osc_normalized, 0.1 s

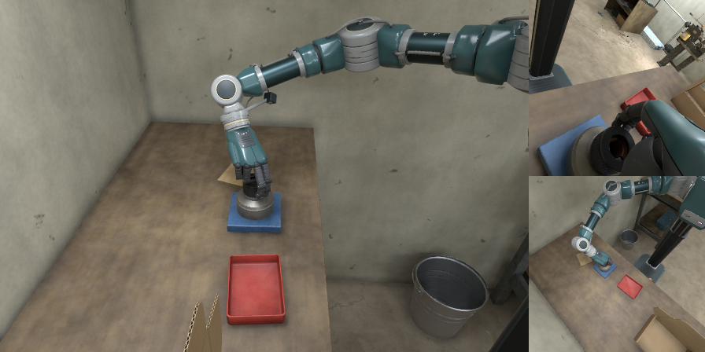R 552 -259 953, -1 -1 -100, -46 89 0, 63, tips 15 8 124, 24 86 126, 6 86 125, -10 42 60, -22 40 54. Base. Camera 521 442 1486, 1 -81 -59, -100 -2 1

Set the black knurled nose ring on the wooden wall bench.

[0.000, 0.000, 0.000, 0.003, -0.002, -0.329, -0.32, 0.000, 0.006, 0.000, 0.000, 0.000, 0.000, 0.000, 0.000, 0.000, 0.000, 0.000, 0.000, 0.000, 0.000, 0.000, 0.000, 0.000, 0.000]
